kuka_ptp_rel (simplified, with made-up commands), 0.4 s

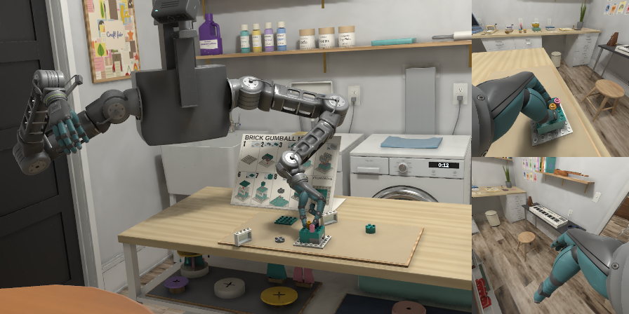R joints -12 60 52 135 83 -94 48, 380 -383 393, 11 41 -91, 97 -26 0, 96, tips 15 -12 123, 21 106 124, 4 106 125, -13 107 122. L joints 54 69 -91 125 6 -63 141, 493 265 74, 39 -37 -84, -69 -72 0, 3, tips 15 -33 124, 16 -58 126, 7 -45 63, -10 -43 55. Torso joints 438. Base. Camera 1935 -416 645, -93 29 -21, 31 95 -7

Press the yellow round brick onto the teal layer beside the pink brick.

L: PTP_REL {A1 -0.05, A2 -0.37, A3 0.06, A4 -0.25, A5 -0.01, A6 -0.12, A7 0.00}
L: GRIP(0.0)
